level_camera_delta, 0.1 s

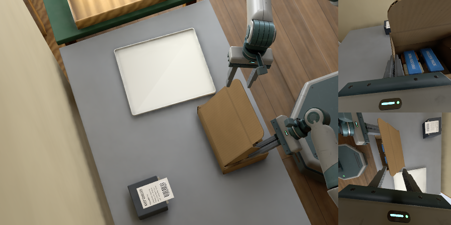R 168 1541 671, -16 97 -16, -99 -17 -1, 59. L 220 1730 483, -78 56 -28, -34 0 94, 3. Base. Camera 1850, -4 94 35, 100 4 0

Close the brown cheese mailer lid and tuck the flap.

R488495463512478497503 L500502500501501498501 B500500500
